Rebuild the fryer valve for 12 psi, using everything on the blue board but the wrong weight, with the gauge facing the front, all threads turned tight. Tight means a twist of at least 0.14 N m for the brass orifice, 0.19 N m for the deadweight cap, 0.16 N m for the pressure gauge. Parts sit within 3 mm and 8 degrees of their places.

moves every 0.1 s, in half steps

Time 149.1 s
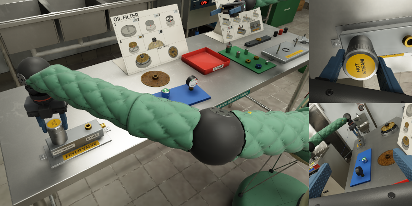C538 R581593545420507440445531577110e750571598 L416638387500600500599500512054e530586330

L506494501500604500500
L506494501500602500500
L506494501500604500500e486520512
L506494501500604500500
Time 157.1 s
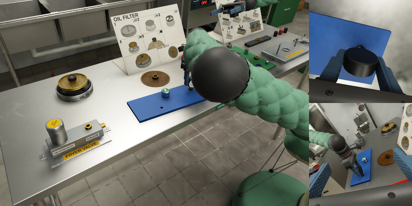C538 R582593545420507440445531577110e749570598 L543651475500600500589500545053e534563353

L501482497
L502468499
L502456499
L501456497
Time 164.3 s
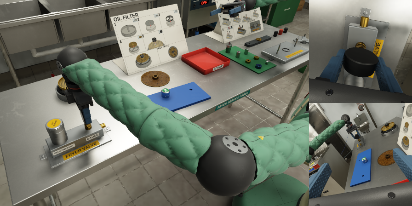C538 R581593545420507440445531577110e750571597 L438638402500600500542500409053e534593319

L506494501500606500500
L506494501500608500500e489510512
L506494501500606500500
L506494501500602500514
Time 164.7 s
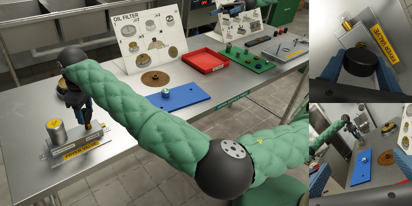C538 R581593545420507440445531577110e750571597 L438638402500600500466500406053e533595318

L506494501500564500500
hold
hold
L503498501500492500500e490504514
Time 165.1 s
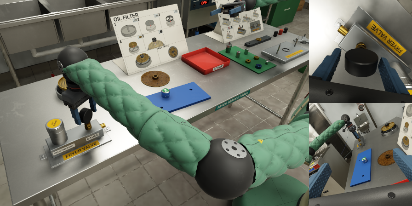C538 R582593545420507440445531577110e750571597 L438638402500600500449500414067e533595318

L503498501500456500500e490502514
L503496501500418500500
L503494501500398500500
L504494499500394500500e495492513
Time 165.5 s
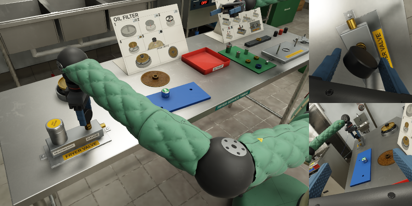C538 R581593545420507440445531577110e750571598 L438638402500600500506500400067e533594319

L503494501500394500500
L503496501500392500500
L503496501500394500500e495494513
L503496501500392500500
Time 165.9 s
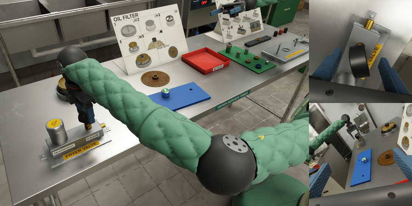C538 R581593545420507440445531577110e750570598 L438638402501600500575500434067e534593319

L503496501500390500500
L503494501501392502500e496490512
L504496499500392500500
L504496499500392500500
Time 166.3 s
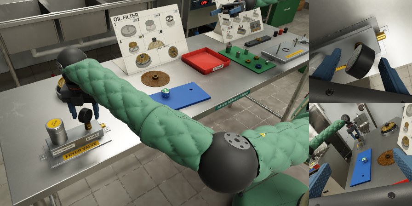C538 R581593545420507440445531577110e750571598 L438638402501600500600499506067e534591319

L503494501498394501500e497484517
L503496501498392501500
L503496501500394500500e496490515
L503494501500394500500
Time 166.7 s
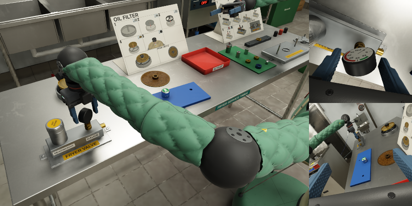C538 R581593545420507440445531577110e750571598 L438638402500600500566500575067e535588320

L503496498500394500500e496488515
L503496501500392500500
L504496499500392500500e497486517
L503494501498390501500
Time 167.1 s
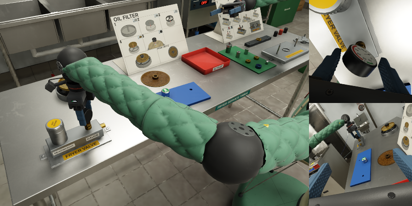C538 R581593545420507440445531577110e750571598 L438638402500600500494500600067e536585320

L503496501498392501500e495488518
L503494501500392500500
L504496499500392500500
L503494501500398500500e498480521
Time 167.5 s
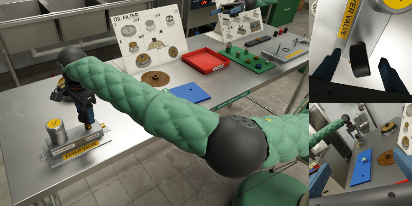C538 R581593545420507440445531577110e750570598 L438638402500600500426500567067e537582321

L503496501500434500500
hold
hold
L504496499498500501460
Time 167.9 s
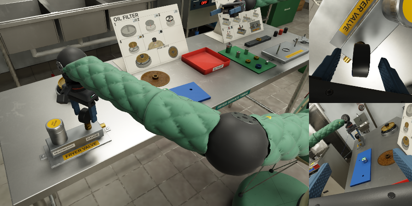C538 R581593545420507440445531577110e750570598 L438638402500600500414500551067e537581322

L504496499498500501460
L504494502500500500460
L503494501500500500460
L503496501500500500467
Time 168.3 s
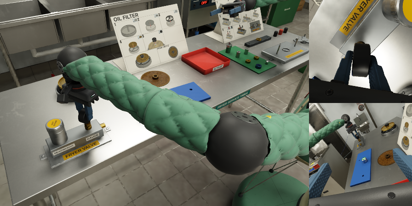C538 R581593545420507440445531577110e750571598 L438638402500600500414500551027e537581322

L504496499
hold
hold
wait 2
L504496499500544500500
